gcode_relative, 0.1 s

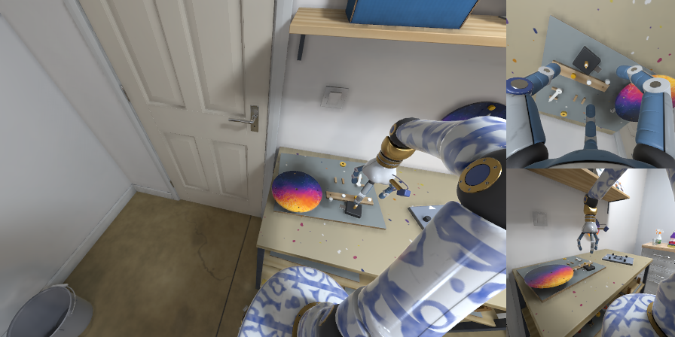R 484 -104 142, -1 0 -100, 0 100 0, 90, tips 0 -57 147, 44 26 147, -44 26 147. Base. Camera 17 171 685, 65 17 -74, 25 -97 0

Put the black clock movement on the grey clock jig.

G91 G1 X0.2 Y-2.0 Z-13.1 A0.0 B0.0 C0.0 S71.2
M100 (thumb) 0.0 2.6 0.0
M100 (index) -2.7 -1.6 0.0
M100 (middle) 2.7 -1.5 0.0
